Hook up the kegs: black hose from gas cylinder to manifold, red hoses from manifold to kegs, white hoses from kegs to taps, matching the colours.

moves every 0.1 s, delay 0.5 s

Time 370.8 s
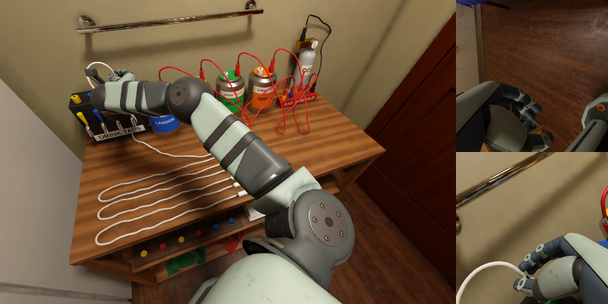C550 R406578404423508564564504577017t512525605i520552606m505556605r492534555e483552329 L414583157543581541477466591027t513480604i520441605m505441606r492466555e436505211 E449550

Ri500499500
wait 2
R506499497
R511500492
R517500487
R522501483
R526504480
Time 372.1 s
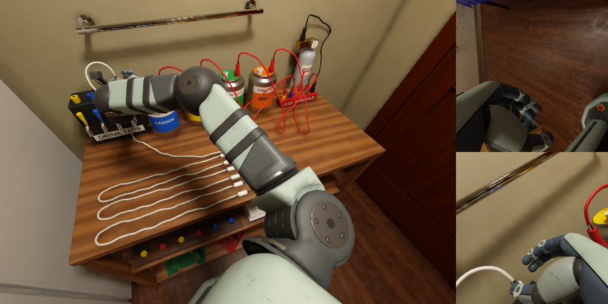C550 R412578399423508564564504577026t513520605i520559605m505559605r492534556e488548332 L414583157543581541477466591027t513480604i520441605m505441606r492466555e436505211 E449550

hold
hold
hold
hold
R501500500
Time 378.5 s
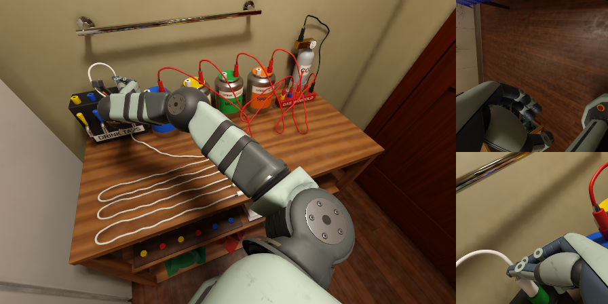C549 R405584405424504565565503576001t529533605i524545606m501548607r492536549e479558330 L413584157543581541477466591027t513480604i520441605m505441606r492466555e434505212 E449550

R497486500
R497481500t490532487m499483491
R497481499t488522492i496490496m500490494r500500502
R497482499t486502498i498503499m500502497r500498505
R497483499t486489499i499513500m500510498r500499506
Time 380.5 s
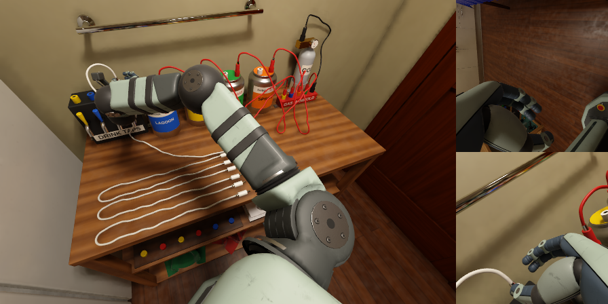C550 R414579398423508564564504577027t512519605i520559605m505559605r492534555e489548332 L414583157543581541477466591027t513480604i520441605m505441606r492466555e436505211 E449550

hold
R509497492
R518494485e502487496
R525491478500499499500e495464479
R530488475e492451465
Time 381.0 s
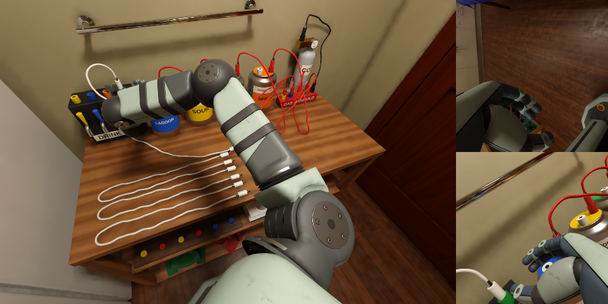C550 R422581391423508564564504577027t512519605i520559605m505559605r492534555e494547335 L414583157543581541477466591027t513480604i520441605m505441606r492466555e436505211 E449550

R534487477501498494500e505456473
R532489482500495488500e523469490
R526492489499492485500
R520494493499491484500
R514495495500491484500
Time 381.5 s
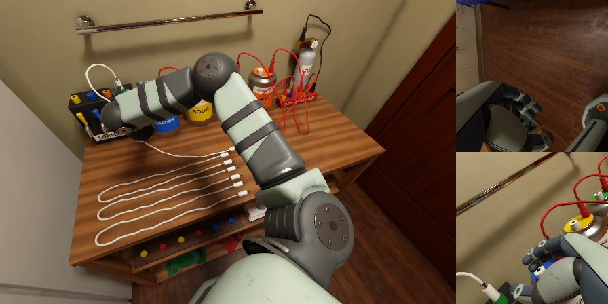C550 R427580385423509563563504577027t512519605i520559605m505559605r492534555e494541332 L414583157543581541477466591027t513480604i520441605m505441606r492466555e436505210 E449550

R510496496500490484500
R509496497500490484500
R509496498500490484500
R509496498500490484500
R509496497500490484500
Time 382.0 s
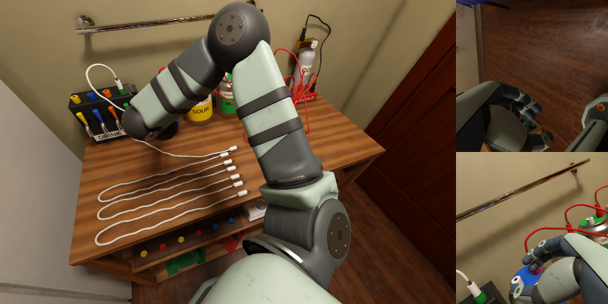C550 R441575377420524555555493583027t512519605i520559605m505559605r492534555e506524327 L414583157543581541477466591027t513480604i520441605m505441606r492466555e435505211 E449550

R509497497500490484500
R509497497500491484500
R508497497500490484500
R508497497500490483500
R509497498500490483500
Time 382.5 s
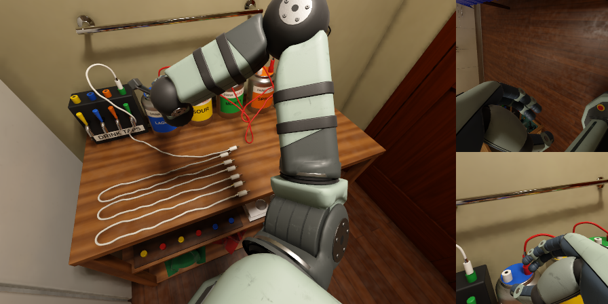C550 R446574375422547541535480591027t512519605i520559605m505559605r492534555e526521329 L414583157543581541477466591027t513480604i520441605m505441606r492466555e435505211 E449550

R509497497500491484500
R509498497500491484500
R509498497500491484500e509502500
R509498497499490484500e508506504
R508498498499490484500e505507506
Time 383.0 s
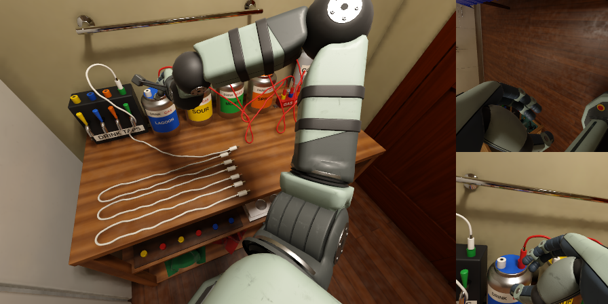C550 R450574373433569528512473596027t512519605i520559605m505559605r492534555e539521328 L414583157543581541477466591027t513480604i520441605m505441606r492466555e435505211 E449550

R507498498500491486500e501506505
R507499497500493487500e499506505
R506499497500494490500e498504504
R504499498500495492500e498503503
Re498502502
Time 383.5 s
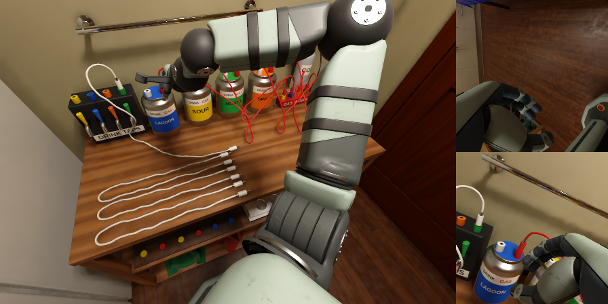C550 R455574372452586517488474596027t512519605i520559605m505559605r492534555e545522328 L414583157543581541477466591027t513480604i520441605m505441606r492466555e435505211 E449550

R502499499
R501499499500500500500
hold
hold
hold
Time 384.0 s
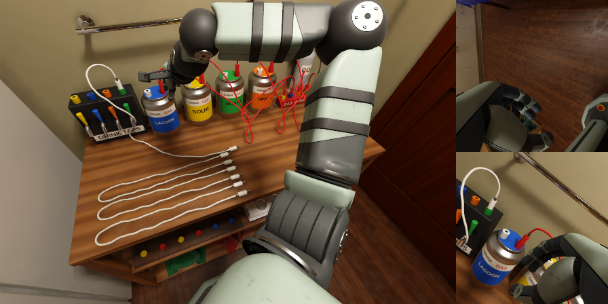C550 R458573371469595511470479593027t512519605i520559605m505559605r492534555e545524330 L414583157543581541477466591027t513480604i520441605m505441606r492466555e435505211 E449550

R500499499
hold
R500499499
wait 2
B500500497
B501500485
B501499468
B502499451
B503499441
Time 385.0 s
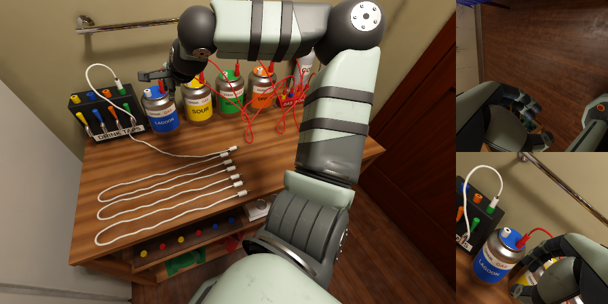C550 R458573371471595511469480593027t512519605i520559605m505559605r492534555e545524330 L414583157543581541477466591027t513480604i520441605m505441606r492466555e435505211 E449550

B503499437
B502499442
B502499455
B501499471
hold
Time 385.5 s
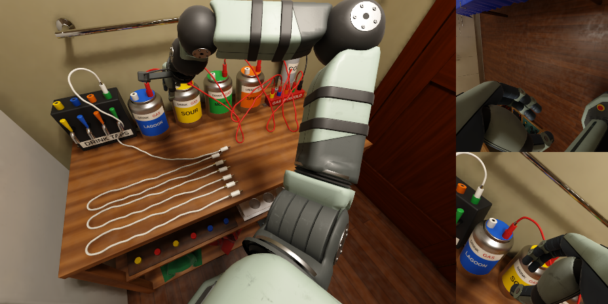C550 R458573371471595511469480593027t512519605i520559605m505559605r492534555e545524330 L414583157543581541477466591027t513480604i520441605m505441606r492466555e436505211 E449550

hold
hold
hold
hold
hold
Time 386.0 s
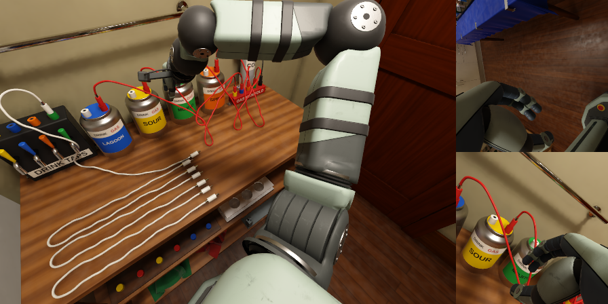C550 R458573371471595511469480593027t512519605i520559605m505559605r492534555e545524330 L414583157543581541477466591027t513480604i520441605m505441606r492466555e435505211 E449550

R503499499500498497500e498502502
R504500498500496493500e497504504
R506500497500493489500e495501502
R508501496500493488500
R512509495
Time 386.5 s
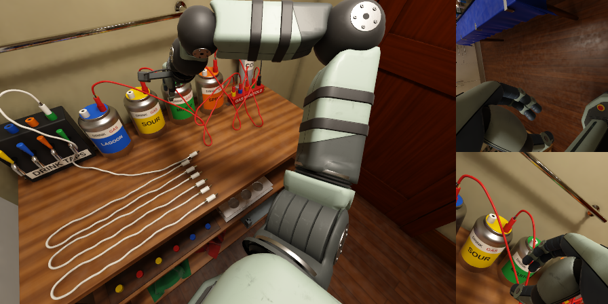C550 R458573371471595511469480593027t512519605i520559605m505559605r492534555e545524330 L414583157543581541477466591027t513480604i520441605m505441606r492466555e435505211 E449550

R514520495500500499500
R512536497500499499500
R506547499500497495500
R501553499500495492500
R499554499500494490500
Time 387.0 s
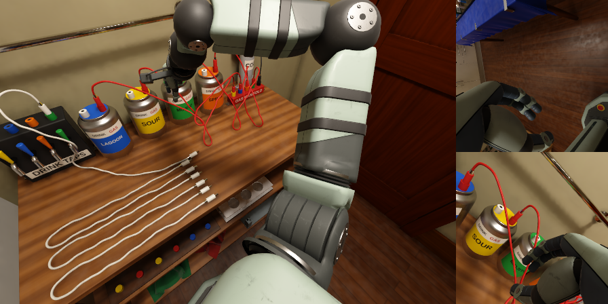C550 R461574369484598509459485590027t512519605i520559605m505559605r492534555e544525331 L414583157543581541477466591027t513480604i520441605m505441606r492466555e435505211 E449550

R500553499500494490500
R501552499500494490500
R501548499499494491500
R500542499499495492500
R500531499500497494500
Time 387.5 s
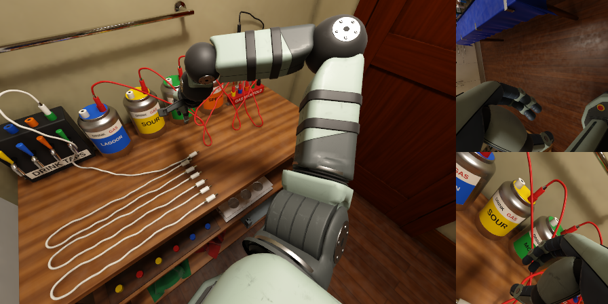C550 R465596369492599508453489588027t512519605i520559605m505559605r492534555e544530335 L414583157543581541477466591027t513480604i520441605m505441606r492466555e435505211 E449550

R500523499501498495500
R500512499500498497500
hold
hold
hold
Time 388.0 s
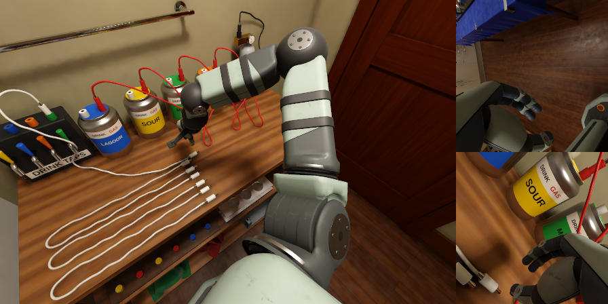C550 R465621368508599507444498583027t512519605i520559605m505559605r492534555e534536340 L414583157543581541477466591027t513480604i520441605m505441606r492466555e435505211 E449550

R501510500499499503500
R501521500497497504500
R501529500497497504500
R501528500498497503500
R501522499
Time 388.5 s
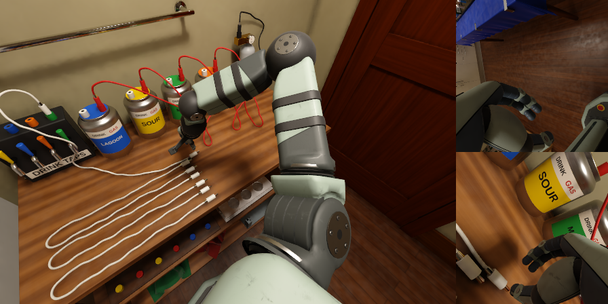C550 R466626368512599508442500581027t512519605i520559605m505559605r492534555e529538341 L414583157543581541477466591027t513480604i520441605m505441606r492466555e435505211 E449550

R500514499
R500507499500500501500
hold
hold
hold
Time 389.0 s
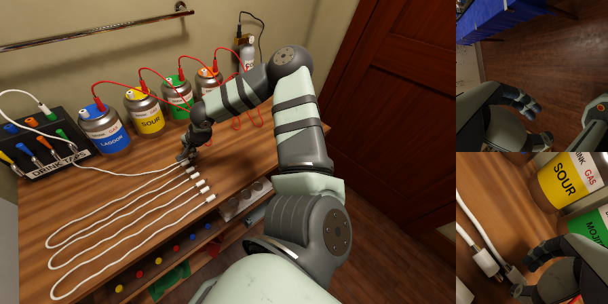C550 R466638369506600505438500579027t512519605i520559605m505559605r492534555e531545344 L414583157543581541477466591027t513480604i520441605m505441606r492466555e435505211 E449550

R501503499
R501505499t500502500m500499500
Rt500505500i500497500m500496500
hold
Rt501506500i501496500m500495500
Rt501507499i500496500m500495500
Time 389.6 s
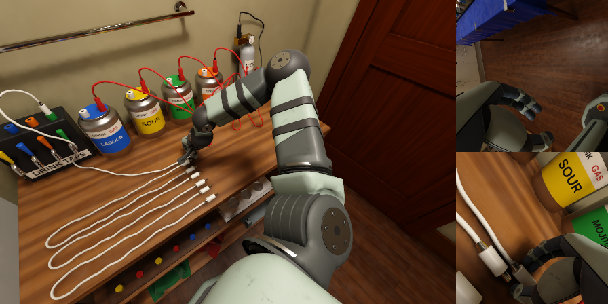C550 R465640369505600505438499579027t512519605i520558605m505559605r492534555e531547345 L414583157543581541477466591027t513480604i520441605m505441606r492466555e435505211 E449550

Ri500496500m500495500
Rt501507499i500496500m500495500
Rt501505500i500496500m500495500
Rt501500500i500496500m500500499
Ri500495500m500501500
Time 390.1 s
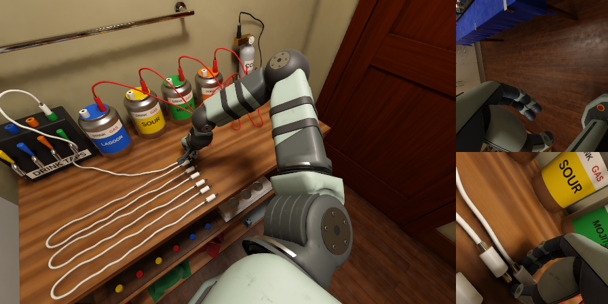C550 R465640369505600505438500579022t511520605i520556605m505554605r492534555e530547346 L414583157543581541477466591027t513480604i520441605m505441606r492466555e435505211 E449550

Ri500495500
Ri500494500
Ri500493500
Ri500492499
Rt501504499i499494498m500497499
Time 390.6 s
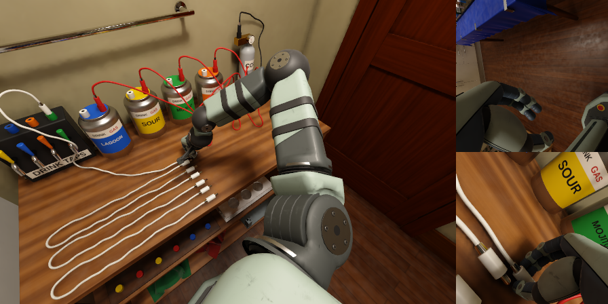C550 R465640369505600505438499579015t512524605i520552606m505550605r492534555e531547346 L414583157543581541477466591027t513480604i520441605m505441606r492466555e435505211 E449550

Rt501512497i498493497m500494498r500500498
Rt502519494i497490495m499491496
Rt502521493i497488495m499491496r500500497
R504505497
R504501498r500500498
